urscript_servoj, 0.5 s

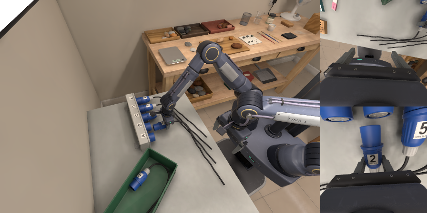R joints 24 41 5 95 -34 42 12, 471 -357 48, 0 0 -100, -12 -99 0, 46. L joints -48 30 -4 88 -13 76 49, 375 -43 315, 0 0 -100, 0 -100 0, 110. Torso joints 446. Camera 765 100 906, -30 -55 -78, -89 45 2
servoj([0.4181, 0.7106, 0.0862, 1.6616, -0.5935, 0.7337, 0.2072]) # right
rq_move(149) # right
servoj([-0.8362, 0.5189, -0.0735, 1.5436, -0.2196, 1.3340, 0.8469]) # left
rq_move(0) # left
set_torso([0.446])

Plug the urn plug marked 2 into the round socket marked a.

servoj([0.2855, 0.7409, 0.0663, 1.6865, -0.6037, 0.7221, 0.3465]) # right
rq_move(181) # right
